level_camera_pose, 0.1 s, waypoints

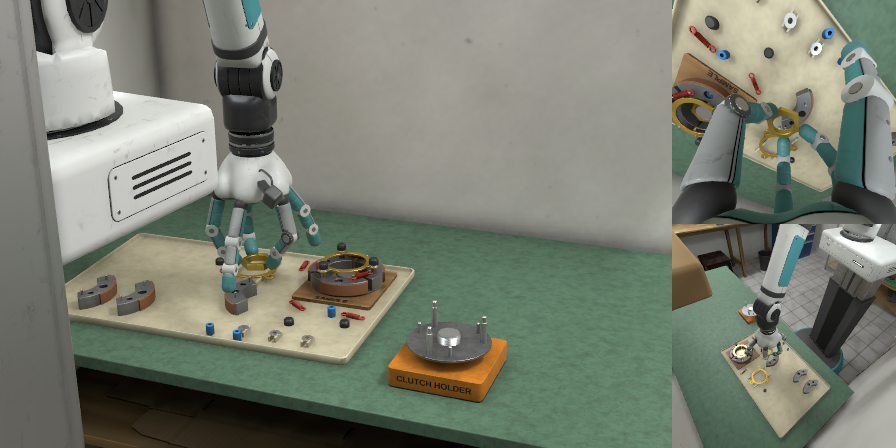R -122 591 1397, -1 100 0, -81 -1 58, 38, tips 0 -26 145, 94 -31 143, 17 22 146, -16 22 146, -91 -29 144. Base. Camera 667, -1 37 93, 100 2 0
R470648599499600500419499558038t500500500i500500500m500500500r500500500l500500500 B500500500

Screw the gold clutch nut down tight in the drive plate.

R485644587500600500428500569024t500505498i496501501m497497498r503497499l501501501 B501501500
